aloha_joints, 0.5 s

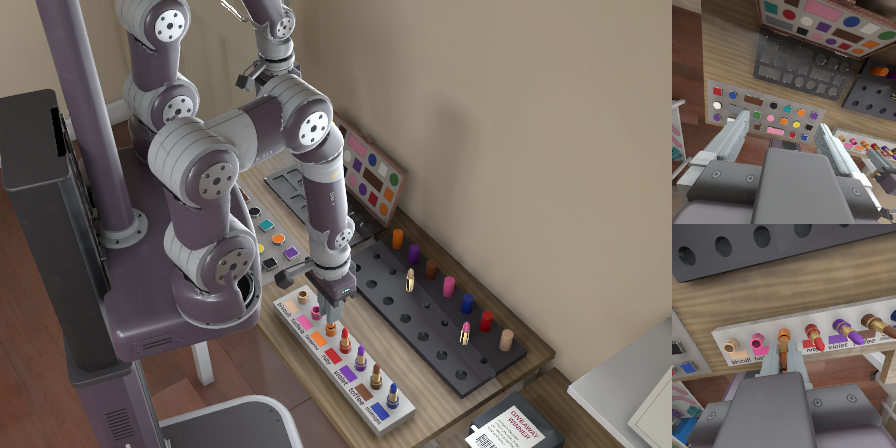R joints -22 -1 80 95 2 7 4, 266 -106 86, -1 0 -100, 27 -96 0, 13. L joints 20 5 17 134 0 23 0, 293 275 254, 1 0 -100, 35 -94 0, 94. Torso joints 797. Base. Camera -28 -1000 1260, 23 67 -71, 94 -33 -1
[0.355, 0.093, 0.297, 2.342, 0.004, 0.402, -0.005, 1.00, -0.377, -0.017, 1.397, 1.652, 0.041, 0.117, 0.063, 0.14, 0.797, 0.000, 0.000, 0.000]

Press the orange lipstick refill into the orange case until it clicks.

[0.353, 0.095, 0.297, 2.340, 0.003, 0.404, -0.002, 1.00, -0.376, 0.111, 1.465, 1.519, 0.085, 0.055, 0.018, 0.00, 0.797, 0.000, 0.000, 0.000]
